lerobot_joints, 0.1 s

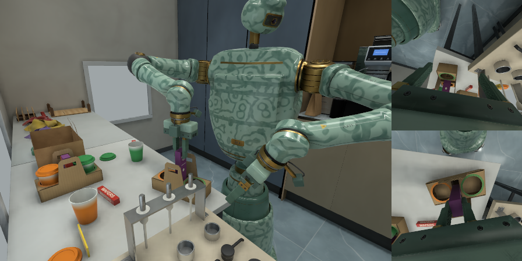R joints 106 29 -111 113 116 -86 102, 412 -101 154, 0 -1 -100, -11 99 -1, 23. L joints 84 53 -97 111 112 -59 -24, 430 135 119, 0 -53 -85, 100 -1 1, 110. Torso joints 338. Base. Camera 904 313 456, -77 -55 -32, -58 81 1
{"right_j1.pos": 105.7, "right_j2.pos": 28.8, "right_j3.pos": -110.8, "right_j4.pos": 113.1, "right_j5.pos": 115.5, "right_j6.pos": -85.7, "right_j7.pos": 101.5, "right_grip.pos": 21, "left_j1.pos": 83.8, "left_j2.pos": 53.0, "left_j3.pos": -96.7, "left_j4.pos": 111.4, "left_j5.pos": 111.8, "left_j6.pos": -59.2, "left_j7.pos": -23.7, "left_grip.pos": 100, "t1.pos": 338.5, "forward.pos": 0.0, "left.pos": 0.0, "turn_left.pos": 0.0}

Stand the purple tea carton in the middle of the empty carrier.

{"right_j1.pos": 105.0, "right_j2.pos": 28.7, "right_j3.pos": -111.0, "right_j4.pos": 113.0, "right_j5.pos": 114.6, "right_j6.pos": -85.3, "right_j7.pos": 101.6, "right_grip.pos": 19, "left_j1.pos": 83.8, "left_j2.pos": 53.0, "left_j3.pos": -96.7, "left_j4.pos": 111.4, "left_j5.pos": 111.8, "left_j6.pos": -59.2, "left_j7.pos": -23.7, "left_grip.pos": 100, "t1.pos": 338.5, "forward.pos": 0.0, "left.pos": 0.0, "turn_left.pos": 0.0}
